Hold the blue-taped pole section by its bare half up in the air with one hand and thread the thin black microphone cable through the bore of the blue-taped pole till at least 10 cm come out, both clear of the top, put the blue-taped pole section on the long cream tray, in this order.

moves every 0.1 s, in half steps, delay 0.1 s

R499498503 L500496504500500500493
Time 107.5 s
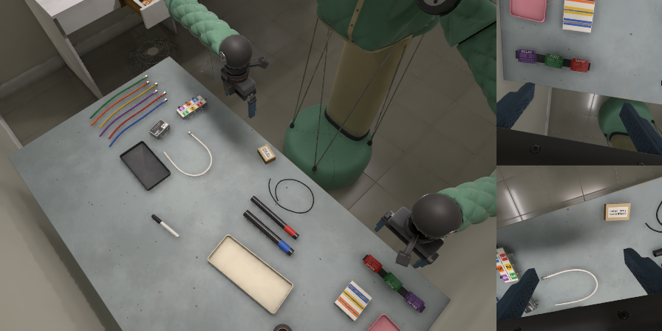C561 R485717423500600500564500423110e426683533 L587718308500600500436500577110e693702364

R502500496500504500500e501490486 L473508510496500509500e492498495
R506504482500510500492e499472475 L428528516489500523486e499486491
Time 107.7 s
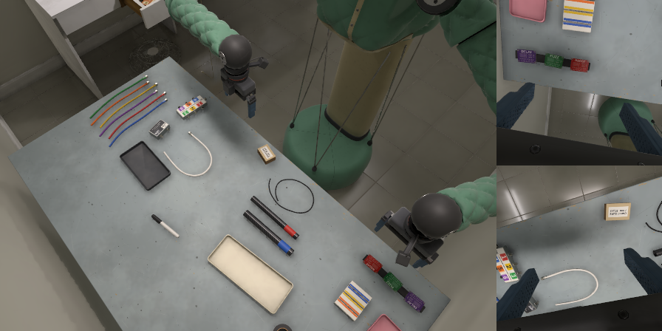C561 R485717423500600500563500422110e426682533 L584719308497600499436499577103e694701364

R508510460500518500500e507478454 L405536528486504530500e490502495
R510518433500528500484 L402534544486510527489e471536502
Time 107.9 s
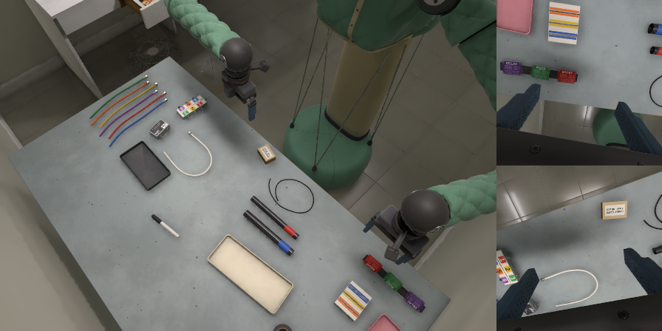C561 R486719418500600501558500418102e426679528 L574723311487599494437496578096e694700363

R512524417500538500500 L407528559488514519500e457558506
R513526414498546501491 L416524570490518511490
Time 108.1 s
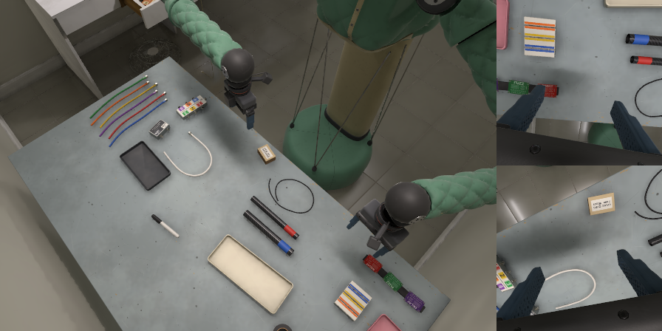C561 R487722409500600501546501411094e429680520 L564727317479597490442495581085e690705364

R515526411498552501500 L424522579490522504500
R515528406498556501491 L434520588490522499490
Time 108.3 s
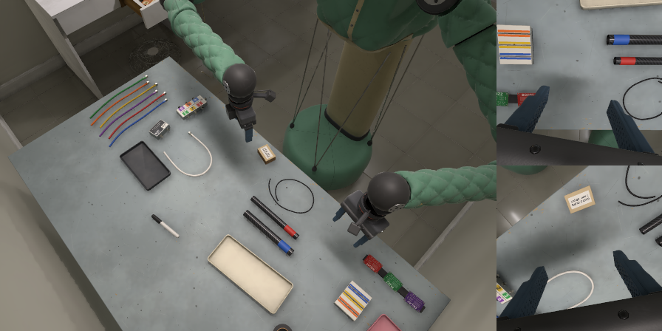C561 R489725399500600501527501404085e434683511 L555730325477597489448498586075e685710364

R517528402498558501500 L440520593493522497500
R517528402498556501491 L446520592494522494489
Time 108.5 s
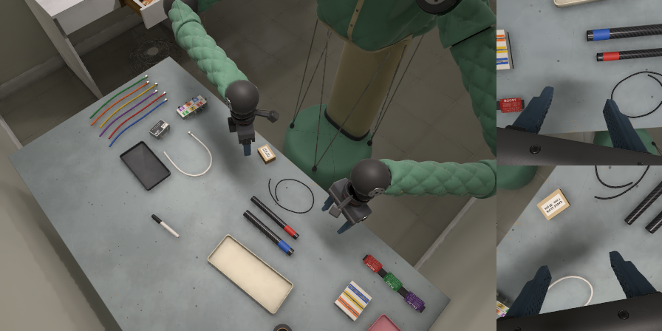C561 R490728388500600501506501400076e439685502 L549733335478597488456501590065e680713364

R517528398497556499500 L447522594494522494500
R515528402497556502492 L450524590496522493493
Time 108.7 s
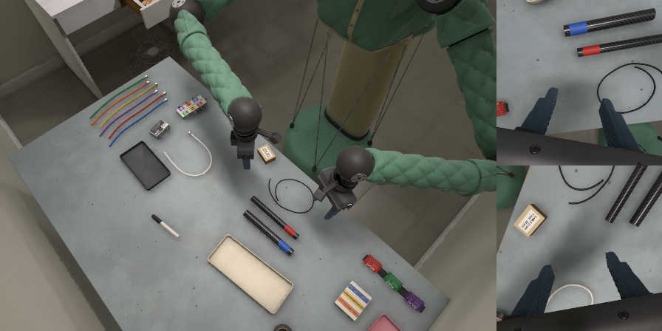C561 R492732376501600501484501401067e445687493 L543735345479597487463504593054e675717364

R516530403497554502500 L453524592501520490500
R518530400498548501493 L453524592504520488492
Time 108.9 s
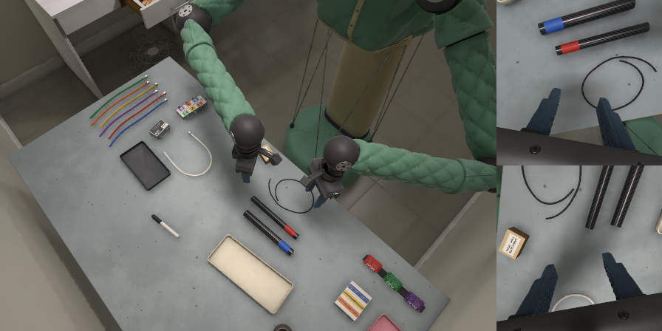C561 R494736365500600501464501407059e452688484 L537739355482598488471506596047e668721364

R516528403498544501500e583514414 L455524591505518485500e424524495
R515524411498544501500 L457526590507514484493e429488473
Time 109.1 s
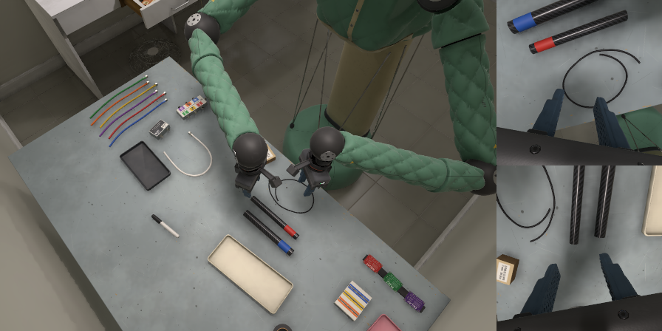C561 R495739354500600501449501414052e460689475 L532742364487599491478506597039e660724364

R511520430498538501500 L458528585509514485500e429482473
R508510455497526502500 L465526576509512485500e431488479
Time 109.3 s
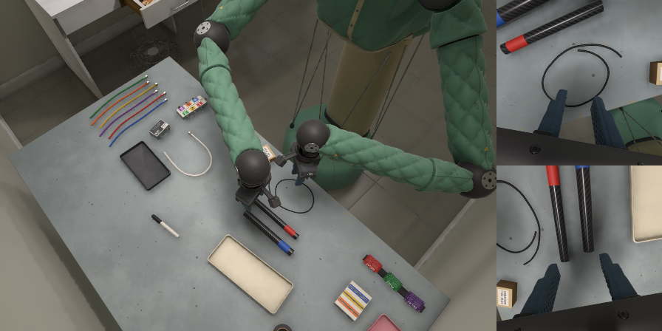C561 R497742345500600502437502423052e467689468 L527745374492600495484504599032e652722360

R502502480497512502500 L474520561509510488500e442482479
R500498496498504501497 L480512543506508491500e459474479
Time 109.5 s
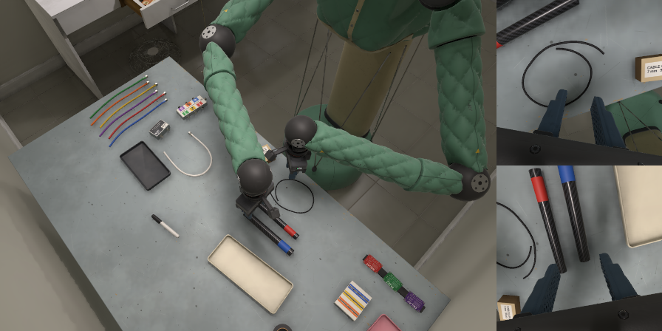C561 R497743342500600501433500426052e469689466 L524748381497600498488502599032e646720358

R501496502497502499497 L490506522504504495500e476478484
R502496503497500499497 L498500508503500498497
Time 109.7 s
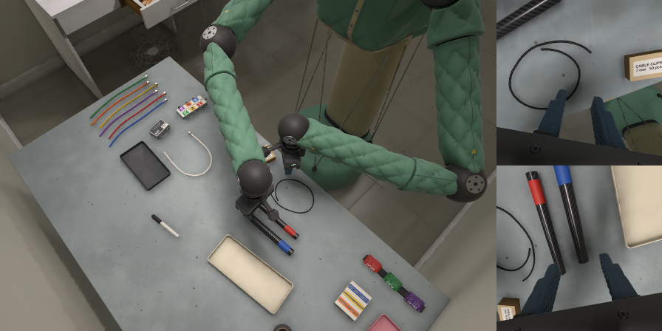C561 R497743342500600500432500427049e469689466 L523749383500600499490501599032e644717356

L501496502502500499497
L501496502
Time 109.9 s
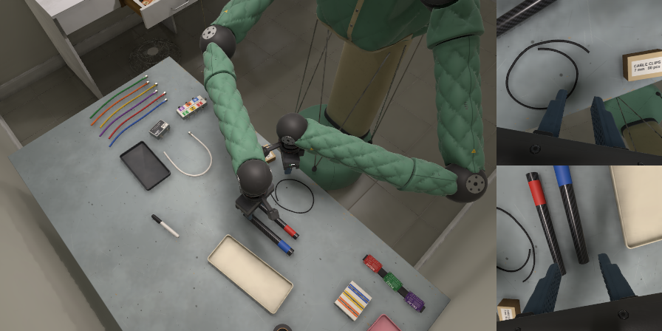C561 R497743342500600500432500426049e469690467 L523749383500600500489500599029e643717356

hold
hold
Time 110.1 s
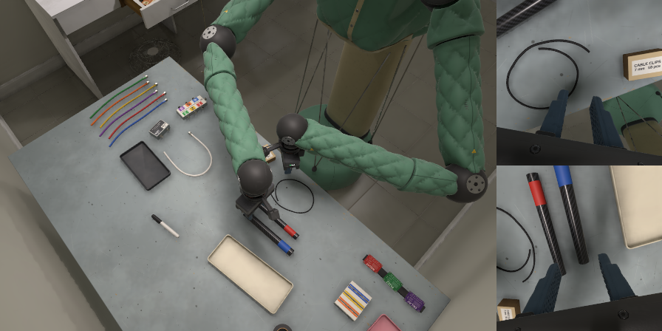C561 R497743342500600500432500426049e469690467 L523749383500600500490500599029e643717356

hold
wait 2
R503494505 L501494506
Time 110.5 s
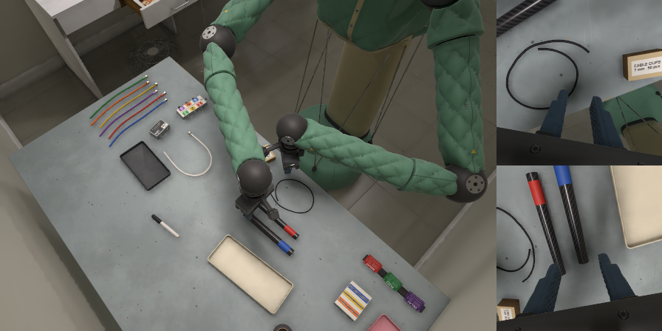C561 R497743342500600500432500426049e469690467 L523749383500600500490500599029e643717356

hold
R500494504 L500494504
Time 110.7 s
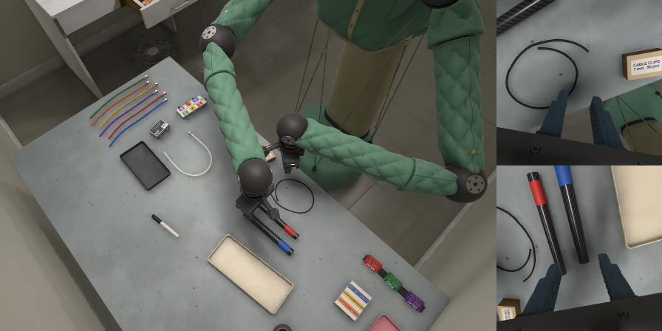C561 R497742343500600500432500426049e469690467 L523749383500600500490500599029e643717356

hold
hold
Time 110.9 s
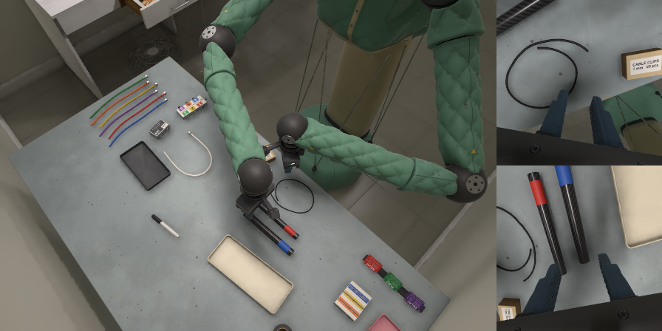C561 R497742343500600500432500426049e469690467 L523749384500600500490500599029e643717356

R501508502 L501506502
R503522501500500500496 L502518499500498500497
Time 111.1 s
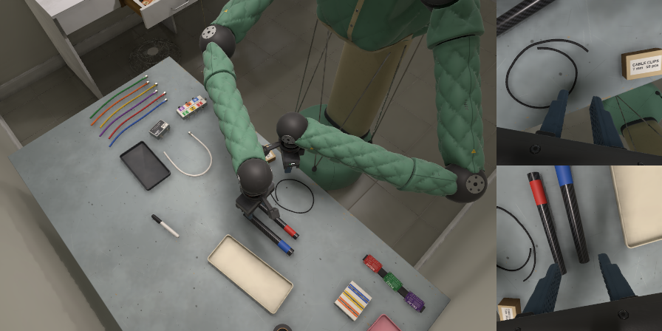C561 R497743342500600500432500426049e469690467 L523749383500600500490500599029e643717356

R504542500 L502536496500496500500
R506560499500500500492 L504550495498496501500
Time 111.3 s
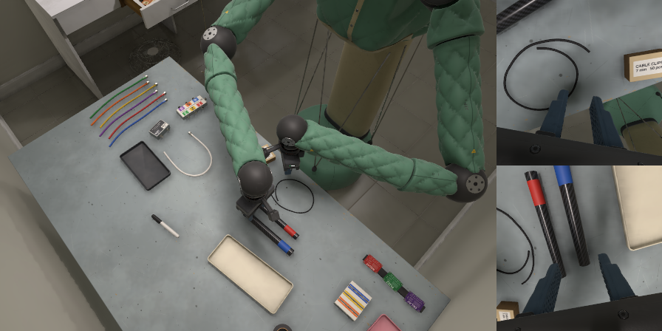C561 R498748342500600500432500426045e470692467 L523753383500600500488500599028e644718357

R506570499 L504556495498496501496
R506566499498502501497 L503552498500496500495
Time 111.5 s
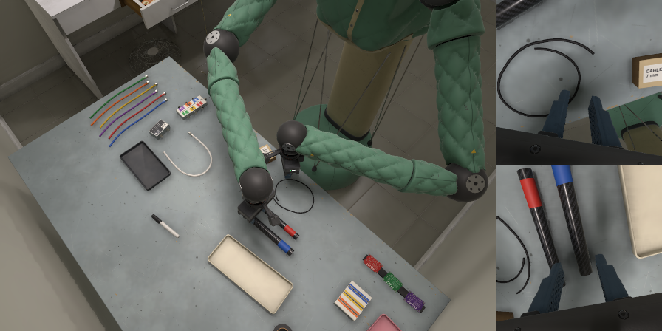C561 R498756342500600500432500426041e473695466 L524760382500600500487500599024e646720358

R504556502 L501544502
R502542503500500500500 L499534503
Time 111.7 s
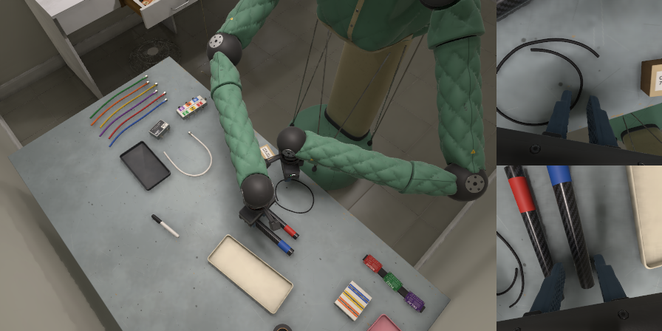C561 R499763341500600500432500427038e474698466 L524766382500600500486500599021e647722359

R499526503 L499520503
R499512503 L502510503
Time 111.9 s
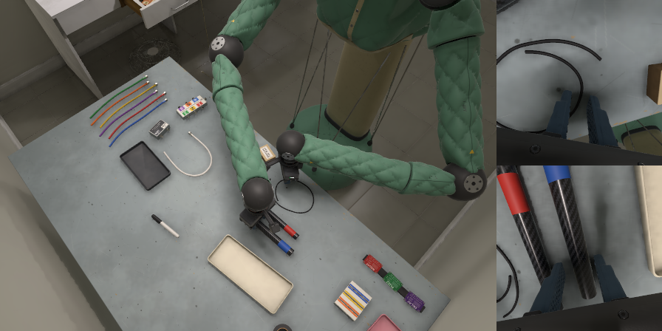C561 R499767341500600501432500427038e476699466 L524768382500600500486500599021e647723360

R502502503 L501504502
R502498503
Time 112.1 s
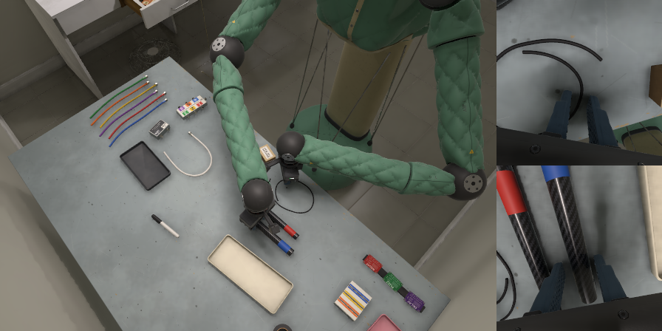C561 R499767341500600500432500427038e476699466 L524769382500600500486500599021e647723360

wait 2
R499498503 L500498504
R499504503 L500504504
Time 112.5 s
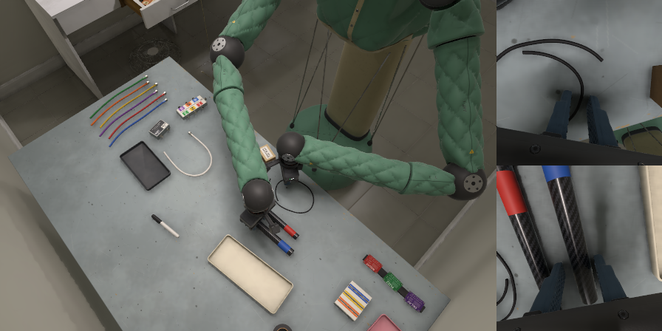C561 R499768341500600500432500427038e476699466 L524769382500600500486500599021e647723360

R501508502 L501508502
R501508502 L501508502
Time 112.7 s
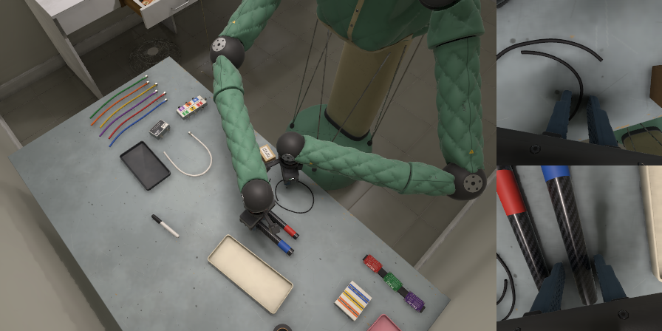C561 R499769341500600500432500427038e476700466 L524770382500600500486500599021e648723360

R500506504 L501508502
R500492504 L501496502
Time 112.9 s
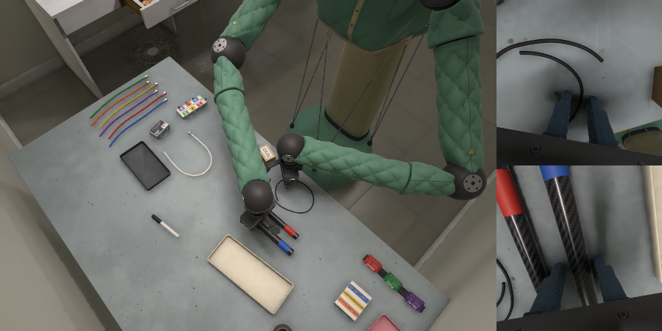C561 R499770341500600500432500427038e477700466 L524771382500600500486500599021e648723360

hold
hold
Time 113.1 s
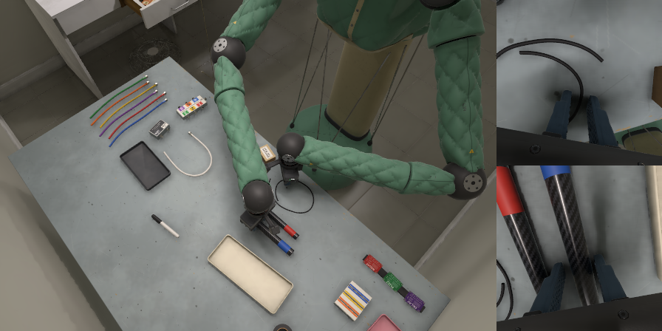C561 R499769341500600500432500427038e476700466 L524770382500600500486500599021e648723360

hold
hold
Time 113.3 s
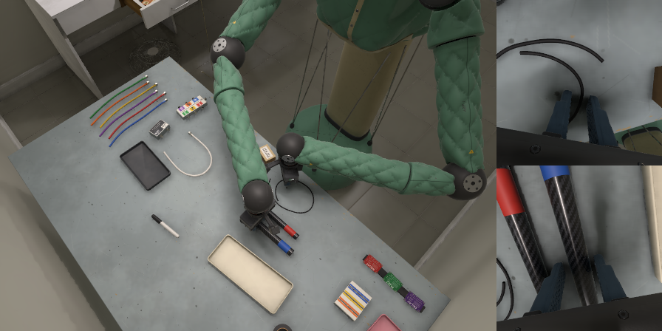C561 R499769341500600500432500427038e476700466 L524771382500600500486500599021e648723360

hold
R499496503500500500462 L499496503500500500479
hold
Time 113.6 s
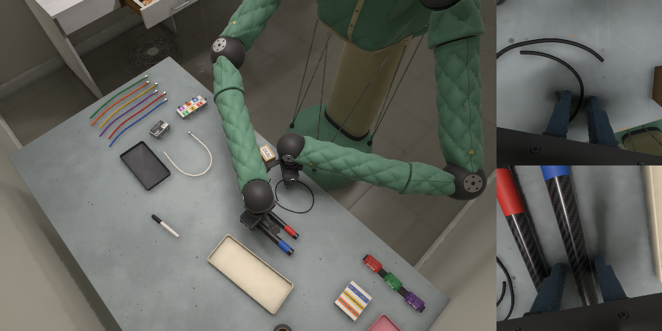C561 R499769341500600500432500427038e476700466 L524770382500600500486500599021e648723360

R501496502
hold
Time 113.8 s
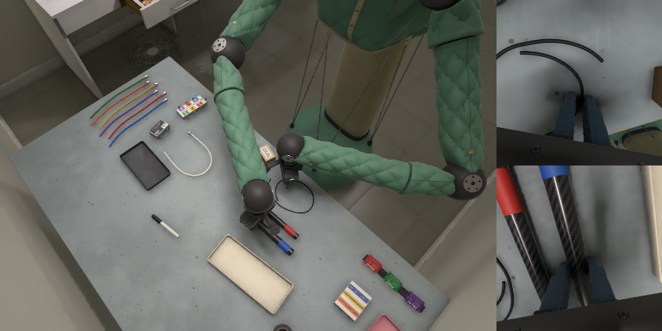C561 R499769341500600500432500427023e476700466 L524770382500600500486500599003e648723360

hold
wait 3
R500492504 L500492504
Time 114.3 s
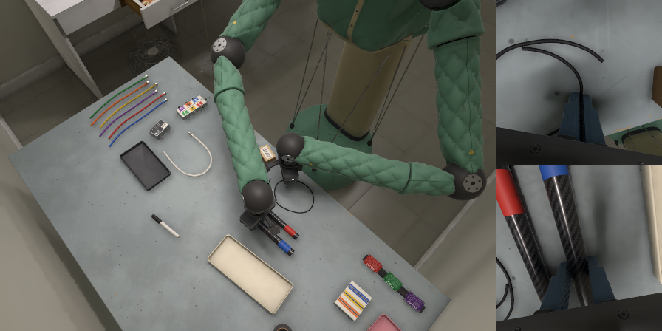C561 R499769341500600500432500427023e476700466 L524770382500600500486500599003e648723360

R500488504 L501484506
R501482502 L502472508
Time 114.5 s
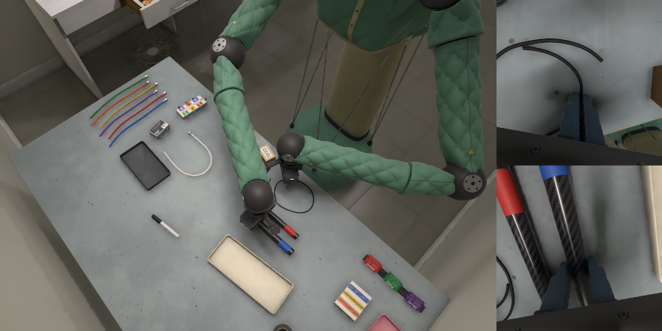C561 R499768341500600500432500427023e476699466 L524769382500600500486500599003e647723360

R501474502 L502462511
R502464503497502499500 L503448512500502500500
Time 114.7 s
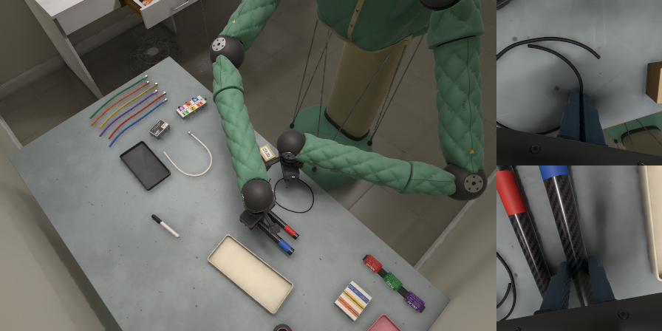C561 R499766341500600500432500427024e475698466 L524765383500600500486500599003e647722359

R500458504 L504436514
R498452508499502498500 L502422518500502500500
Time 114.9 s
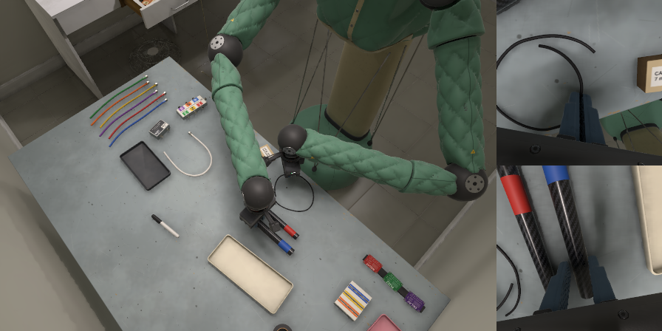C561 R499762341500600499431499427024e474697467 L525759384500600500486500599003e647720358

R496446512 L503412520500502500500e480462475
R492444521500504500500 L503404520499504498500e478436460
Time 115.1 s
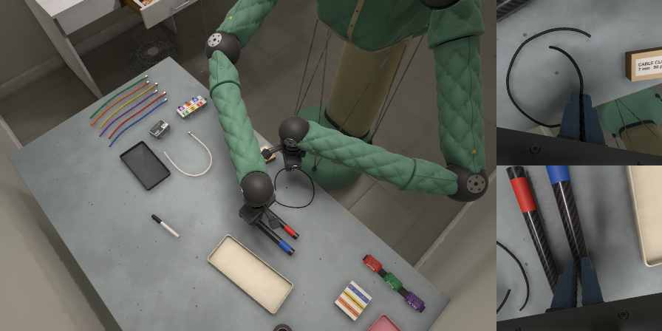C561 R498756342501600499431500428000e471695467 L525749386500600500487500599003e645716355

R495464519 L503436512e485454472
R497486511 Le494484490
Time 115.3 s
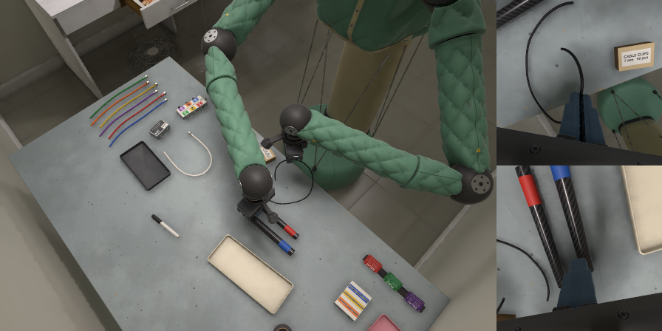C561 R498752345500600499430500429000e469694469 L525742387500600499489501599002e643710352

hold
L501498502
